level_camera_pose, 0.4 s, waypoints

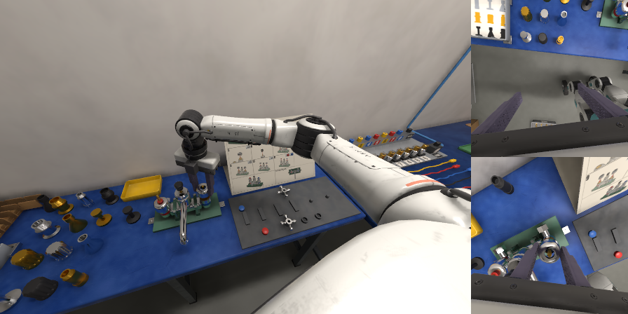R -115 452 356, 0 100 0, 94 0 -33, 49. L -436 260 -48, 0 100 0, 87 0 50, 128. Base. Head -30 40. Camera 572, 0 64 77, 100 0 0
R471613339500600500594500467049 L391565238500600500587500550128 B500500500 E500500

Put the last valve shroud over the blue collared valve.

R471616339500600500594500467046 E501500
